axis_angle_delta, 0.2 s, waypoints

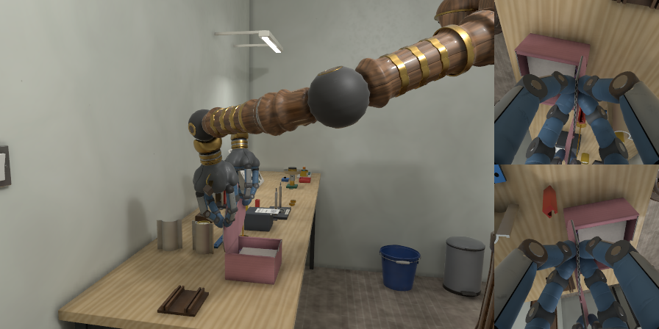R 768 -131 200, -12 24 -96, -59 76 27, 5, tips 0 -12 180, 13 1 180, 1 13 180, -13 0 179. L 767 115 200, -12 -24 -96, 58 77 -26, 7, tips 0 14 179, 13 0 179, 1 -12 179, -13 1 179. Base. Camera 475 1147 514, 21 -97 -14, -98 -21 0

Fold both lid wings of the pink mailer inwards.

right position: -0.9 0.2 0.0; rotation: 0.03 -0.04 -1.00 8.5; gripper: 0.0; thumb: 0.0 0.6 -0.3; index: -1.0 -0.1 -0.5; middle: -0.1 -1.1 -0.6; ring: 0.6 0.1 -0.4
left position: -0.9 -0.2 0.0; rotation: -0.05 -0.03 1.00 9.0; gripper: 0.0; thumb: 0.0 -0.4 -0.2; index: -0.7 0.2 -0.4; middle: 0.0 0.7 -0.4; ring: 0.5 -0.3 -0.3
base: 0.0 0.0 0.0
